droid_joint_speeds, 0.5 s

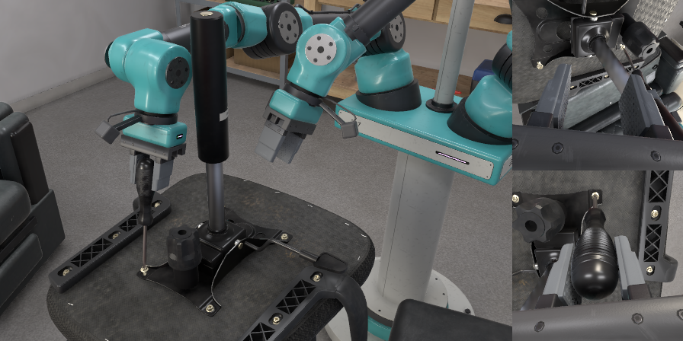R joints -5 73 18 161 -74 -12, 893 -114 973, 27 4 -96, 28 -96 4, 33. L joints -23 42 101 -56 24 -20, 720 16 1000, 47 -13 -87, 88 8 47, 49. Camera 1319 519 1450, -63 -57 -53, -67 74 0

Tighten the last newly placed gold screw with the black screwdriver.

[0.00, 0.02, -0.05, -0.01, -0.05, 1.98, 1.00, 0.00, 0.00, 0.00, 0.00, 0.00, 0.00, 0.48]
